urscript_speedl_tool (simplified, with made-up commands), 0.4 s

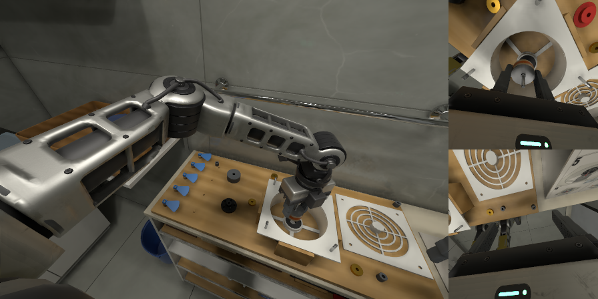R 446 348 100, 0 100 0, 94 0 -35, 110. L 193 423 258, -1 100 0, 96 1 27, 43. Base. Camera 1318, 0 63 77, 100 0 0

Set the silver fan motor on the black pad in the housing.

right: speedl(in_tool([0.000, 0.000, 0.000, 0.00, 0.00, 0.00]), a=5)
right: rq_move(0)
left: speedl(in_tool([-0.006, 0.021, 0.062, 0.00, 0.00, 0.00]), a=5)
left: rq_move(177)
set_base([0.000, 0.000, 0.000])
